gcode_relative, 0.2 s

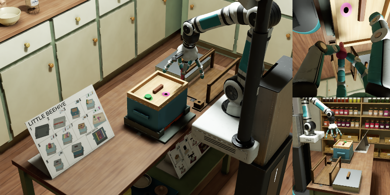R 399 -85 283, 17 -6 -98, 50 -86 14, 21, tips 0 -18 146, 90 -29 145, 11 15 146, -10 15 146, -89 -29 145. Base. Camera -608 1546 1488, 49 -65 -58, -80 -60 0

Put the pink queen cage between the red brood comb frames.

G91 G1 X12.9 Y24.5 Z-1.0 A1.6 B1.7 C-7.2 S6.2
M100 (thumb) 0.0 -1.1 1.2
M100 (middle) 0.9 0.9 0.9
M100 (ring) -0.9 1.0 1.2
